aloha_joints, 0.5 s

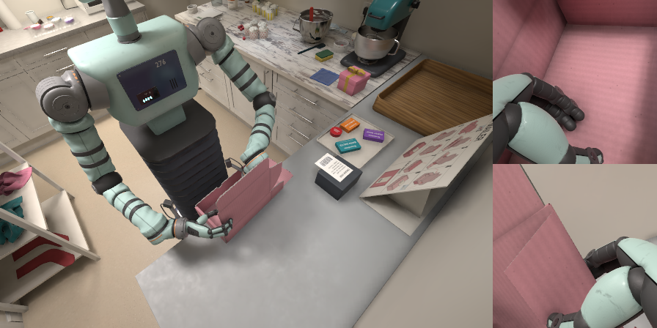R joints 6 13 -10 95 100 -46 17, 453 -69 1034, 4 98 -18, 99 -1 12, 34, tips 12 17 104, 17 64 105, 4 63 105. L joints 34 25 -46 93 75 -91 51, 384 43 922, -43 -2 -90, -76 55 35, 31, tips 12 -17 105, 17 -62 105, 3 -60 104. Torso joints 401. Base. Camera 748 -173 1676, -50 35 -79, 64 76 -7
[0.590, 0.431, -0.809, 1.626, 1.306, -1.590, 0.898, 0.38, 0.012, -0.017, 0.105, 0.017, -0.062, 0.105, 0.003, -0.060, 0.104, 0.108, 0.226, -0.181, 1.653, 1.749, -0.804, 0.296, 0.43, 0.012, 0.017, 0.104, 0.017, 0.064, 0.105, 0.004, 0.063, 0.105, 0.401, 0.000, 0.000, 0.000]

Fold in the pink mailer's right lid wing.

[0.587, 0.424, -0.813, 1.597, 1.308, -1.582, 0.879, 0.55, 0.013, -0.018, 0.104, 0.017, -0.062, 0.105, 0.001, -0.087, 0.107, 0.140, 0.224, -0.230, 1.630, 1.718, -0.744, 0.299, 0.36, 0.013, 0.014, 0.105, 0.018, 0.056, 0.106, 0.004, 0.054, 0.105, 0.400, 0.000, 0.000, 0.000]
